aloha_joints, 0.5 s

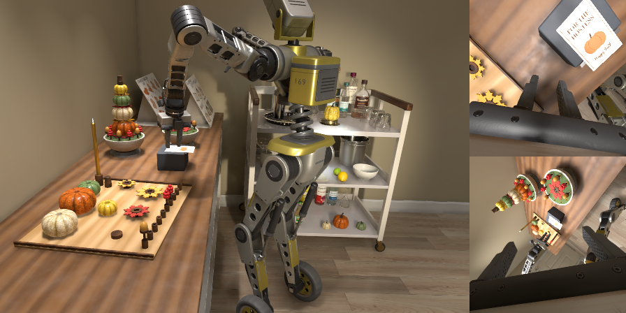R joints 87 26 -57 53 -65 96 -134, 557 -97 395, -12 75 -65, -26 -65 -71, 110. L joints 18 115 -59 133 77 -36 19, 252 403 134, 18 -5 -98, -24 -97 0, 32. Torso joints 438. Base. Camera -742 1089 520, 66 -67 -34, -71 -71 4
[0.320, 2.007, -1.024, 2.328, 1.347, -0.625, 0.340, 0.29, 1.512, 0.446, -0.993, 0.920, -1.127, 1.669, -2.331, 1.00, 0.438, 0.000, 0.000, 0.000]

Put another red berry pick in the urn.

[0.408, 2.227, -1.486, 2.222, 1.804, -0.296, -0.421, 0.29, 1.513, 0.447, -0.993, 0.923, -1.127, 1.668, -2.329, 1.00, 0.438, 0.000, 0.000, 0.000]
